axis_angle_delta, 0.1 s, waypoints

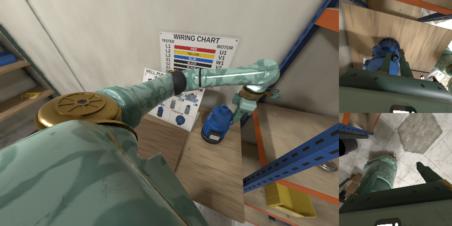R 258 -288 -13, 0 -1 -100, -12 -99 1, 110. L 548 175 215, 0 0 -100, -85 -53 1, 24. Base. Head 55 46. Camera 104 66 599, 40 57 -72, 82 -57 0

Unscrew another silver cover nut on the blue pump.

right position: 0.0 0.0 0.0; rotation: -0.37 0.18 0.91 0.5
left position: -0.2 -0.1 0.1; rotation: 0.00 0.00 -1.00 38.2; gripper: 1.0
base: 0.0 0.0 0.0
head: -0.6 0.1
